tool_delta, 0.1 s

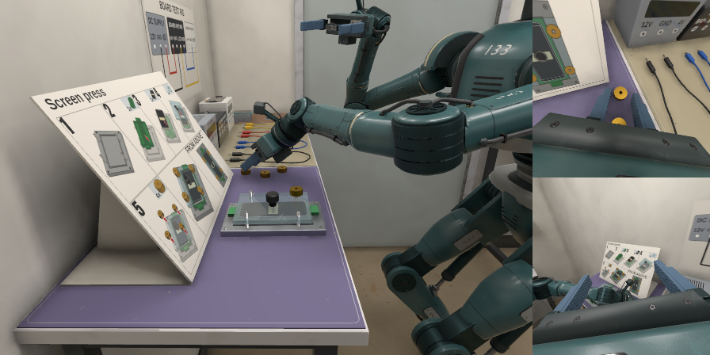R 136 -39 839, -78 7 -62, -62 -13 77, 110. L -51 273 785, -64 65 41, 53 0 85, 36. Base. Camera 304, -2 37 93, 100 4 0

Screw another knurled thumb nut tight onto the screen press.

R500500500 L500500517 B500500500
